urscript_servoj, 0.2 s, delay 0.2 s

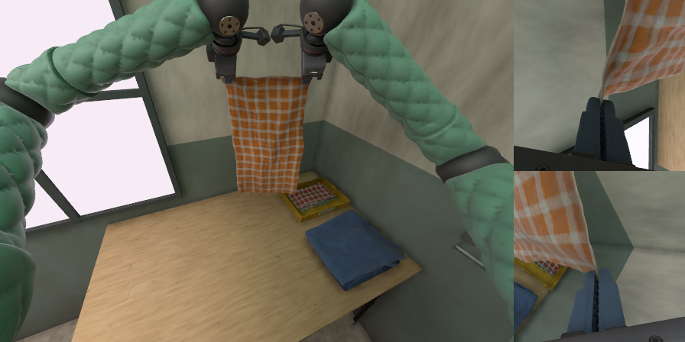R joints 85 25 -49 116 48 -116 -31, 750 -45 733, 75 0 -67, 66 7 74, 2. L joints 104 44 -71 121 62 -109 -16, 728 178 732, 71 22 -67, -67 -6 -74, 2. Torso joints 846. Base. Head 8 35. Camera 153 14 822, 81 11 -58, 14 -99 0
servoj([1.4797, 0.4353, -0.8600, 2.0296, 0.8359, -2.0217, -0.5338]) # right
rq_move(250) # right
servoj([1.8123, 0.7633, -1.2451, 2.1103, 1.0886, -1.9072, -0.2715]) # left
rq_move(250) # left
set_torso([0.846])
set_base([0.000, 0.000, 0.0000])
set_head([0.1377, 0.6105])

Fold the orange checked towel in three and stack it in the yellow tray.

servoj([1.5265, 0.4978, -0.9287, 1.9989, 0.8927, -1.9339, -0.5397]) # right
rq_move(243) # right
servoj([1.8780, 0.7394, -1.3406, 2.0672, 1.1158, -1.8547, -0.2305]) # left
rq_move(255) # left
set_base([0.000, 0.000, 0.0003])
